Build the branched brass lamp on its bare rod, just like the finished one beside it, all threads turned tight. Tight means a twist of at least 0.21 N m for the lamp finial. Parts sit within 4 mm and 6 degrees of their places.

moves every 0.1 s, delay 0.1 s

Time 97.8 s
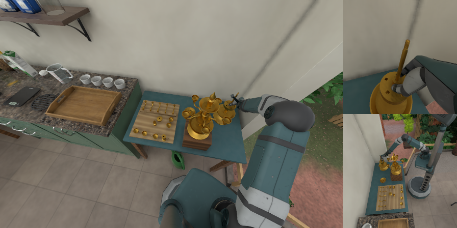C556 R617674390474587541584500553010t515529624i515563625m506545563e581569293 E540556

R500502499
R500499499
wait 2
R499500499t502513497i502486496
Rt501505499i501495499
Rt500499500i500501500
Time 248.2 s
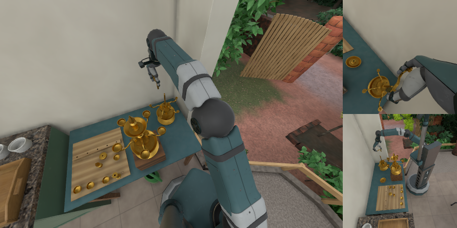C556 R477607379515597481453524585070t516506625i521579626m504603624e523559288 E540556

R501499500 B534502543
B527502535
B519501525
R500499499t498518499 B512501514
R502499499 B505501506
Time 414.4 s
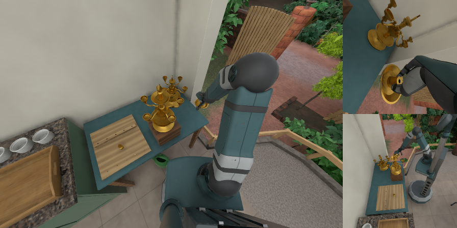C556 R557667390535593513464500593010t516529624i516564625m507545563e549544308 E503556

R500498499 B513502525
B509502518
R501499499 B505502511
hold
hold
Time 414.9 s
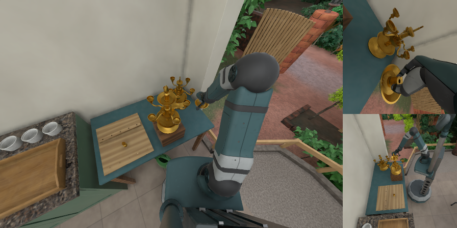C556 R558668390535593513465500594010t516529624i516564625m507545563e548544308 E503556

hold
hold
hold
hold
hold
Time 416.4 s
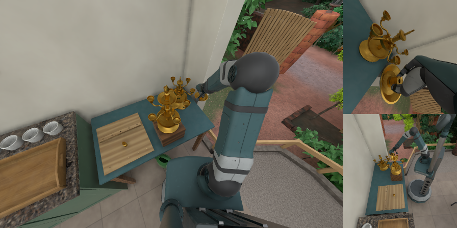C556 R556656402535593514463500593010t516529624i516564625m507545563e547543308 E503556

R473462534501494500500
R466464532500494500500
R462467530500493500500
R459469529501493500500
R457472529501493501500
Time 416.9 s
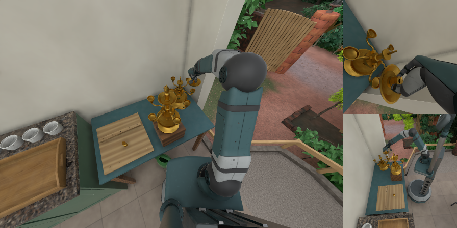C556 R540637421533593518452501588010t516529624i516564625m507545563e542544310 E503556

R458477526500494501500
R461482523500494500500
R468490517501495500500
R476497512501496500500
R485504506
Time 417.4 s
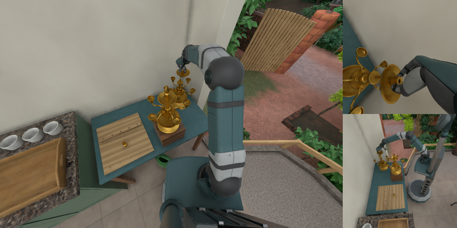C556 R520628433531593521443500582010t516529624i516564625m507545563e536550317 E503556

R493507502
R498504500
hold
R500499499
Rt502516495i502483494
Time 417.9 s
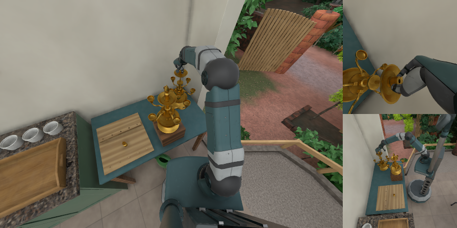C556 R517631435530593522442500582010t516529624i516564625m507545563e534553319 E503556

hold
hold
hold
R500502500501500500500
R500506500
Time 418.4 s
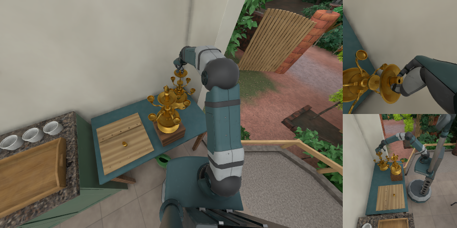C556 R517631435530593522442500582010t517529624i516564625m507545563e534553319 E503556

R500510500501500500500
R500512500501500500500t499516495
R500513499
R500513499
R500513500
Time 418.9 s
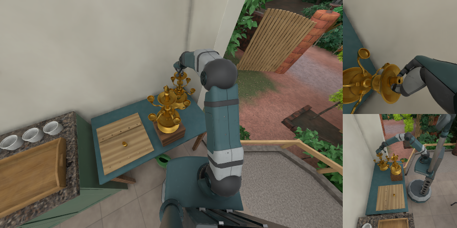C556 R517637435530592523442499581010t517529624i516564625m507545563e534554320 E503556

R500514500
R500516499
R500517499
R500513500
R500508500
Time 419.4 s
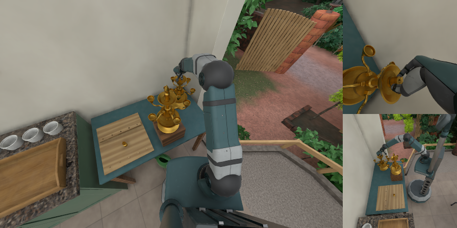C556 R517647435530592523442499581010t516529624i516564625m507545563e533557323 E503556

R500504499
hold
hold
R500498500
R500499500t500512497i502487496
Rt500504499i501496499
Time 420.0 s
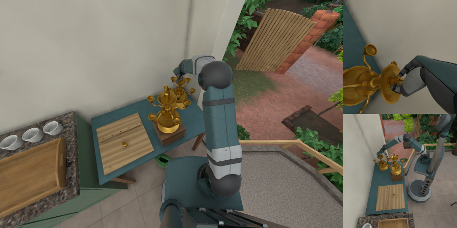C556 R517648435530592523442499581010t516529624i516564625m507545563e533558324 E503556

Rt500499500i500501500
Rt500497500i500503500
Rt500495500i500505500
Rt499491500i499509500m500499505
Rt499494500i499507500m500498507
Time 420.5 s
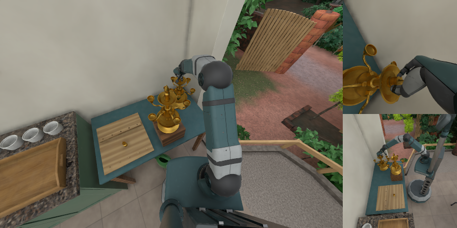C556 R517648435530592523442498581017t516525624i516568626m507545563e533558324 E503556

Rm500498508
Rm500500506
Rm500501504
Rm500501503
hold
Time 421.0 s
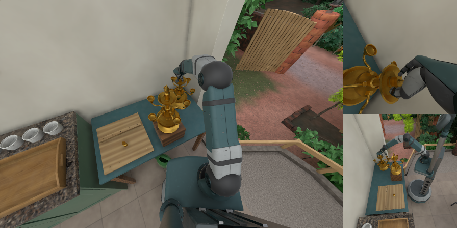C556 R517648435530592523442498581024t515520624i515574626m507543573e533558324 E503556

hold
R499495499
R497488497500499500500
R493478494
R488470490500498500500
R478467484498497501500
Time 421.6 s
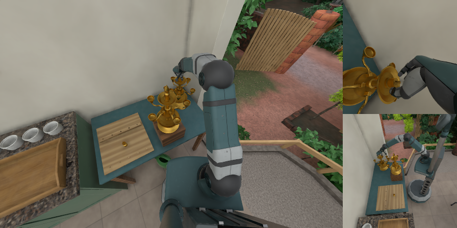C556 R516643434530592524441498581024t515520624i515574626m507543574e533555321 E503556

R469468478496497502500
R459473473495497503500
R453480469495496503500
R450486466495496503500
R449490465495496503500
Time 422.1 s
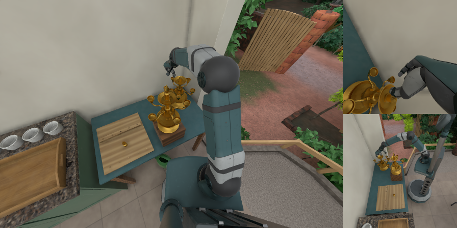C556 R497628421525595520436501577024t515520624i515574626m507543574e528547311 E503556

R448495464495495503500
R448498463495495503500
R449501461496495503500
R450504460496495503500
R452507458497495503500
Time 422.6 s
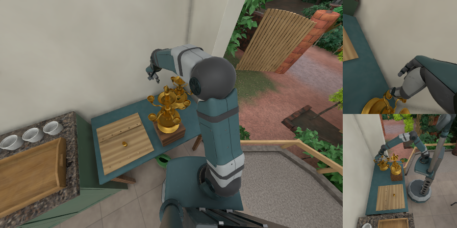C556 R467626399518597514429503570024t515520624i515574626m507543574e520543301 E503556

R454510457497495504500
R456513456497495504500
R458516455497495503500
R460520454497495503500
R463523453497495504500
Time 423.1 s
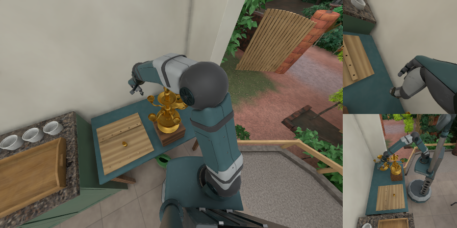C556 R446632379512599510423503563024t515520624i515574626m507543574e515542295 E503556

R465526453498495504500
R467529453498495503500
R469533454497495503500
R470536455497495503500
R473539458497495502500
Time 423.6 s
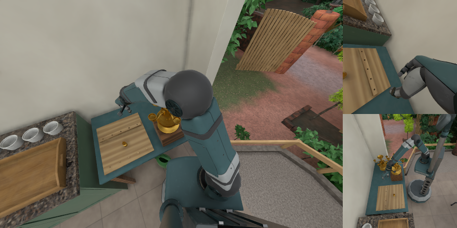C556 R426649352504600506417500555024t515520624i515574626m507543574e504545291 E503556

R475542460497496502500
R476545463497496502500
R478549466498496502500
R482552471498497502500
R486552476498498501500
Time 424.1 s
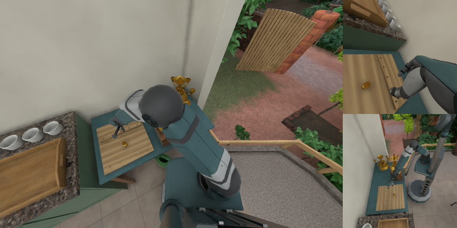C556 R414671334502600502413500549024t515520624i515574626m507543574e492553291 E503556

R491547483499498501500
R494540490
R498527495
R499516499
R500507500
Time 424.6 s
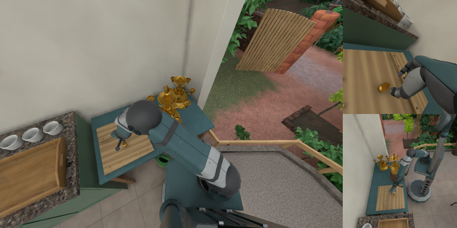C556 R409694326500600500411500546024t515520624i515574626m507543574e479569294 E503556

R501502500500500500500
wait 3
R500500500
hold
hold
R500505500i500499500
R500512500t500505499i501494499m500500499
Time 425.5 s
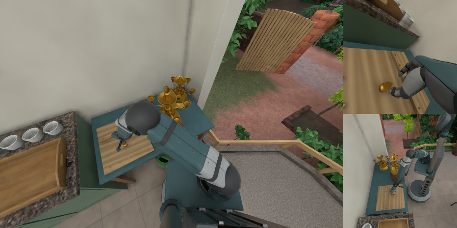C556 R409696326500600500411500546024t515520624i515574626m507543574e479570294 E503556

R500522500t499500500i500499500m499500500
R500528500t500506499i500494499m500500499
R500525500t500498500i500501500m500500501
R500517500t500504500i500496500m500500499
R501508500t500498501i500502501m500500501
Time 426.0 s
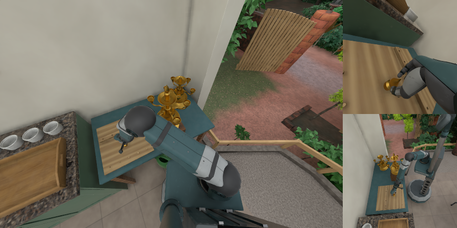C556 R409707326500600500411500546018t515524624i515569625m506543573e475577296 E503556

hold
hold
hold
Rt500506500i500494500
hold
Ri500493500
